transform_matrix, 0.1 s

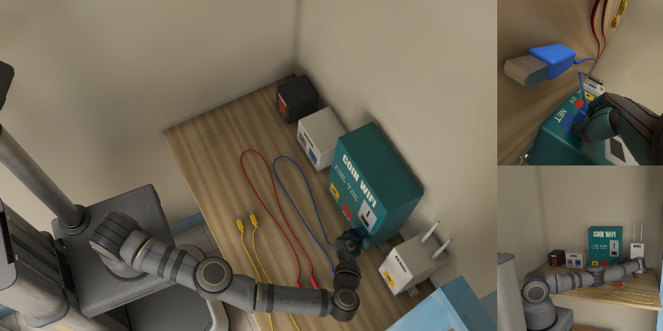R 641 -202 889, 89 26 -37, -28 96 1, 0, tips 15 40 101, 13 63 106, 5 38 53. Base. Camera 251 -518 2254, 13 41 -90, 93 -37 -4
matrix: -0.358 -0.280 0.891 0.641 -0.096 0.960 0.262 -0.202 -0.929 0.008 -0.370 0.889; gripper: 0.000; thumb: 0.015 0.040 0.101; index: 0.013 0.063 0.106; middle: 0.005 0.038 0.053
base: 0.000 0.000 0.000

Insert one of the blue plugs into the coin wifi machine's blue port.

matrix: -0.357 -0.275 0.893 0.642 -0.095 0.961 0.258 -0.201 -0.929 0.007 -0.370 0.889; thumb: 0.015 0.039 0.101; index: 0.013 0.064 0.106; middle: 0.005 0.038 0.052
